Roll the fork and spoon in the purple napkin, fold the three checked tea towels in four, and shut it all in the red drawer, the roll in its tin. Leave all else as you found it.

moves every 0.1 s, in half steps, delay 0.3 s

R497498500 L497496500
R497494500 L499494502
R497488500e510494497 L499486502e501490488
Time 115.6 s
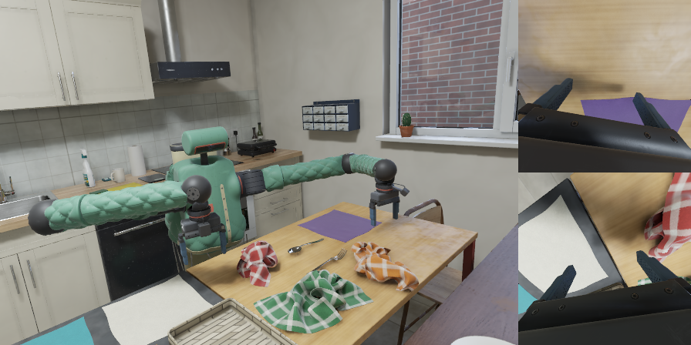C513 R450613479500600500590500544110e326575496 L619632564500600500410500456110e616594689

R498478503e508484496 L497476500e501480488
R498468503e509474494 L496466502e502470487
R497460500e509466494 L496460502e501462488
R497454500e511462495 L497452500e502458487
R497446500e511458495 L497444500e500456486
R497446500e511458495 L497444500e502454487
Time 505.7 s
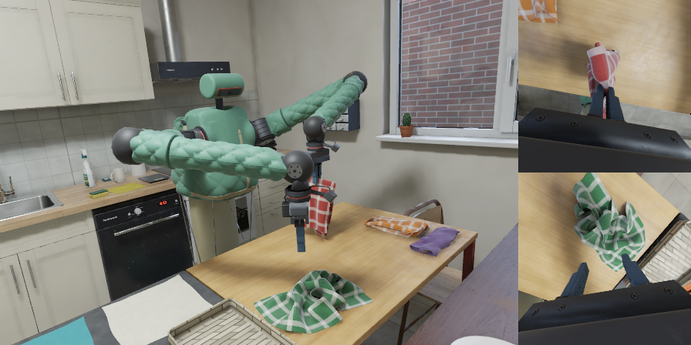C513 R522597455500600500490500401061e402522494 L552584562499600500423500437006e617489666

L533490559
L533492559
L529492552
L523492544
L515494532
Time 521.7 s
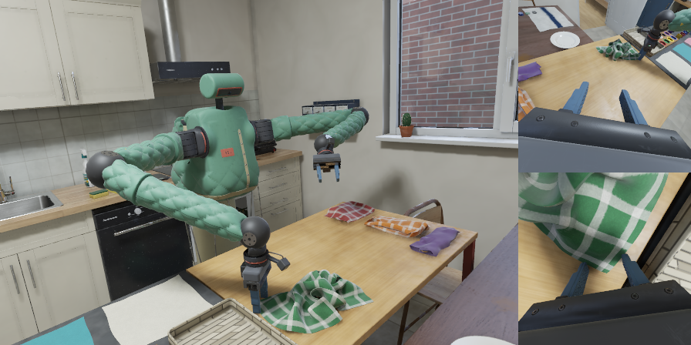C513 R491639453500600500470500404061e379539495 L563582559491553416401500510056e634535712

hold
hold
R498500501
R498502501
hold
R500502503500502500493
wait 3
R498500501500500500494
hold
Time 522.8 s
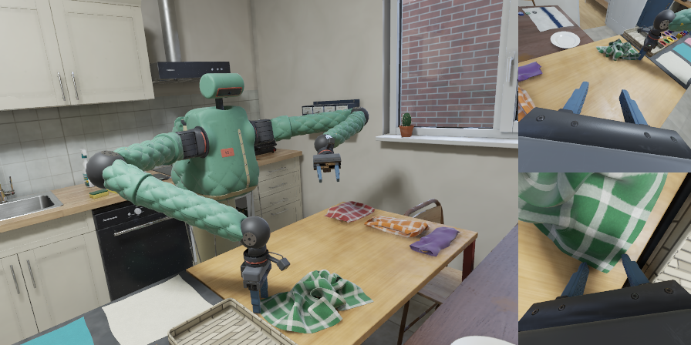C513 R491639453500600500470500405054e379539495 L563582560491553416401500510056e634535713

R497502503
hold
R498502501498500501494
hold
hold
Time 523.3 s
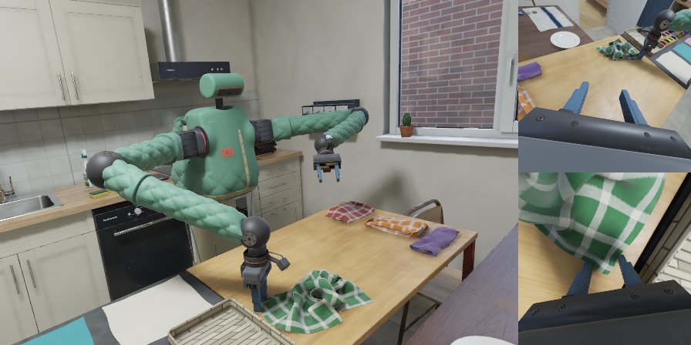C513 R491639453500600500469500405048e379540495 L563582560491553416401500510056e634535713

hold
R498502501500500500494
hold
hold
hold
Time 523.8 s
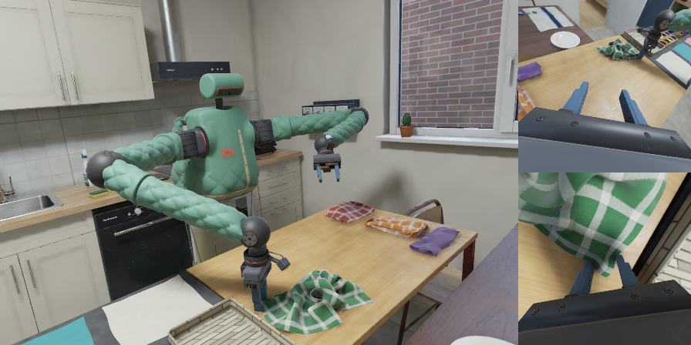C513 R491639453500600500470500405036e379539495 L563582560491553416401500510056e634535713

R497502503500500500494
hold
hold
hold
hold
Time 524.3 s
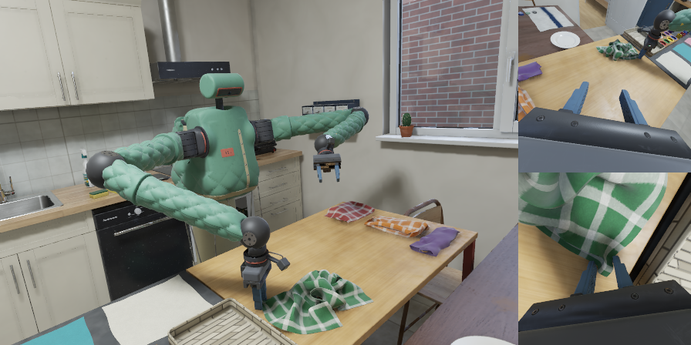C513 R491639453500600500469500405030e379540495 L564582560491553416401500510056e634535713

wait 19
R498504501
hold
R497502503
hold
hold
hold
hold
hold
hold
hold
hold
hold
hold
hold
hold
hold
hold
hold
hold
hold
R498504501
hold
R497502503
hold
hold
hold
R498502501498498501493
hold
R498502501500500500500
hold
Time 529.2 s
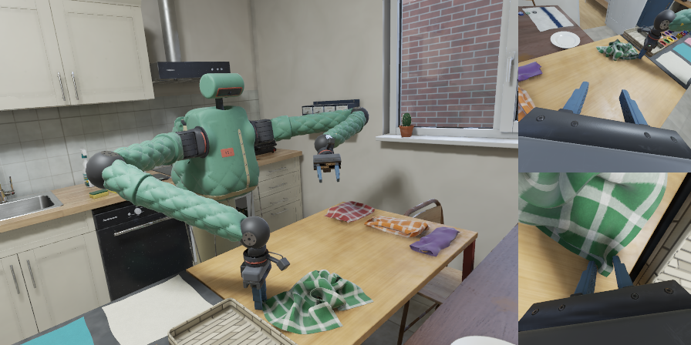C513 R491639453501600500469500405030e379540495 L564582560491553416401500510056e634535713

R497502503501500502494
hold
hold
hold
R498502501500500500494
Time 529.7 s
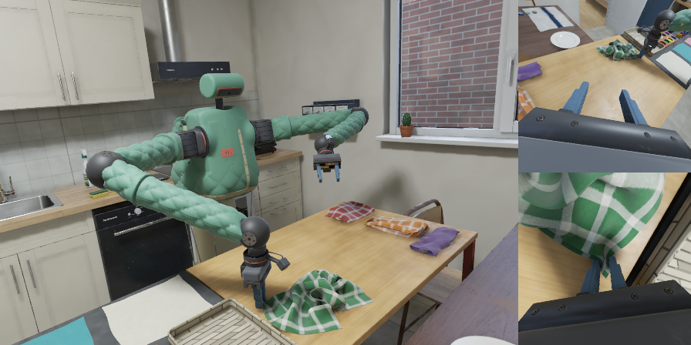C513 R491639453500600500470500405018e379540495 L563582560491553416401500510056e634535713

hold
hold
hold
R498502501498500501494
R498502501498500501494
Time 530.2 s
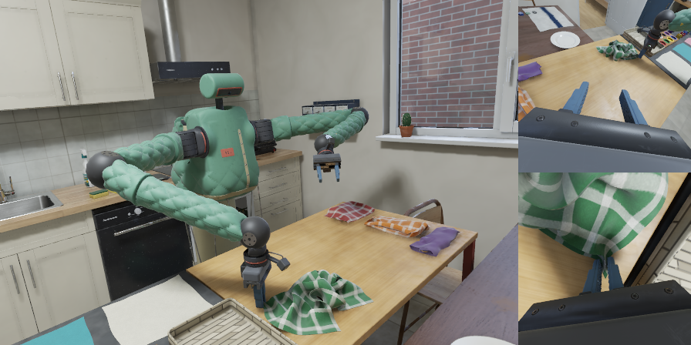C513 R491639453500600500470500405012e379540495 L563582560491553416401500510056e634535713

R498502504500500500495
hold
hold
hold
hold
